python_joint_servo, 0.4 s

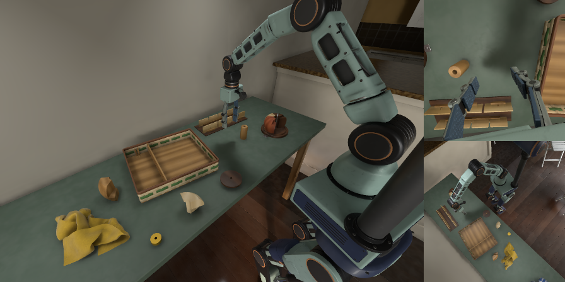R joints -10 40 0 88 0 52 -10, 577 88 153, 0 -1 -100, -34 94 -1, 72. Torso joints 369. Base. Camera -120 544 643, 72 -36 -60, -46 -89 -1
arm.servo_j([-0.171, 0.690, -0.008, 1.538, -0.008, 0.911, -0.177])
arm.gripper.move(0.072)
torso.move(0.369)
base.move(0.000, 0.000, 0.000)

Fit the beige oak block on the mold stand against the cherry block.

arm.servo_j([-0.357, 0.787, -0.007, 1.385, 0.006, 0.967, 0.070])
